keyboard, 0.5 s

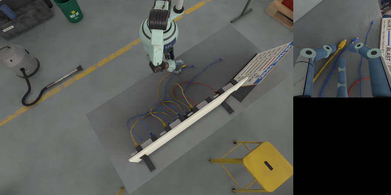R 163 1197 730, 75 58 33, 61 -40 -68, 30, tips 0 -23 147, 20 11 147, -20 11 147. Base. Camera 2083, -8 93 36, 100 8 0

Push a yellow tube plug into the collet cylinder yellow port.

> d5 f1 w2 x4 thumb 0 4 -1 index -2 -2 -1 middle 4 -2 -1
